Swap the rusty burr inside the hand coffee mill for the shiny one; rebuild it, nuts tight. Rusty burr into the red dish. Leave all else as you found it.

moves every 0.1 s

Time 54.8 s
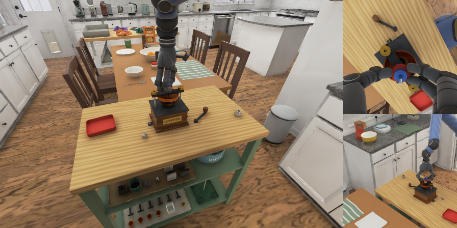C538 R496589406500600500477500403030t500472658i515524660m485526660e570458330 E497538

R496498500500447500500e479488488
R496497499500446500500e477487487
R496497499500446500500e477488488
R496498499499448500500e478490489
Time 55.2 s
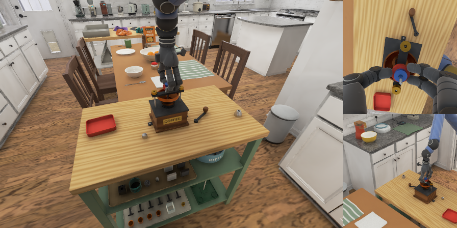C538 R496589406500600500553500415030t500473658i515525660m485527660e562452324 E497538

R496497498500451500500e484495494
R497497498500451500500e492499498
R497498497500451500500e497501501
R497498497500452500500e498501502
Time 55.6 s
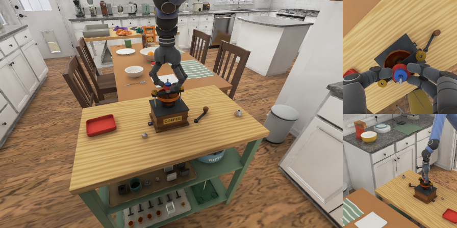C538 R496588406500600500596500471030t500473658i515525660m485527660e559450322 E497538

R497498497500452500500e498501502
R498498497500452500500e498502502
R498498497500452500500e499502502
R498498497500452500500e499502502
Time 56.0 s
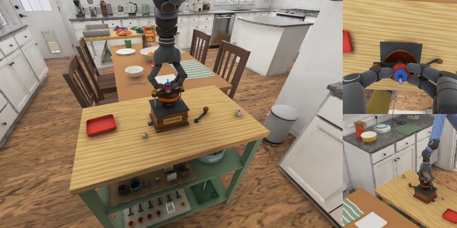C538 R495588406500600499591501541030t500473658i515524660m485527660e558449321 E497538

R499498497500452500500e499501502
R499498497500452500500e500501502
R499498497500463500500e500502503
R499498498501481500500
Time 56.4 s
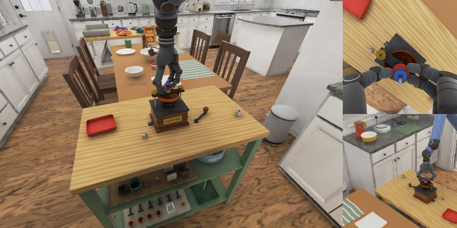C538 R495588405500600499553500585030t500473658i515524660m485527660e558449321 E497538

hold
hold
R499498498500502500500t500513494i500489495m500488495e505505506
R499498498500504500500t500504499i500496499m500496499e509507509
